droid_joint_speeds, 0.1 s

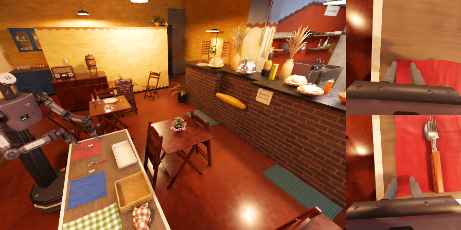R joints 15 10 -58 96 -25 -71 50, 397 108 23, 34 25 -91, 59 -81 0, 29. L joints 26 16 -16 74 -62 -79 108, 569 225 22, 21 15 -97, 59 -81 0, 32. Torso joints 790. Base. Camera 1619 -957 1065, -14 86 -49, 99 15 -1

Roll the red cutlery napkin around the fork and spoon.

[0.02, 0.02, -0.06, -0.05, 0.06, 0.06, 0.00, 0.74, 0.01, 0.03, -0.10, -0.03, 0.10, 0.07, -0.02, 0.71, 0.000, 0.000, 0.000, 0.00]
